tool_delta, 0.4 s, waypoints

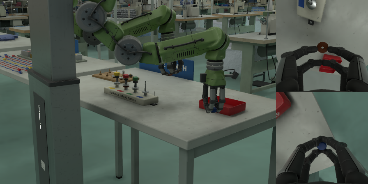R 272 427 1380, 0 100 0, 22 -1 -98, 0, tips 19 -3 146, 18 3 147, -18 3 146, -18 -3 147. L 149 361 1661, 15 98 -10, 57 0 82, 23, tips 18 20 132, 18 -18 132, -18 -6 127, -18 7 127. Base. Camera 1313, 0 25 97, 100 0 0

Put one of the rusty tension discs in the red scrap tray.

R500500500t499502499i500496498m500497499r500503499 L455522517492489467486t500489494i500516491m500505497r500495497 B500500500
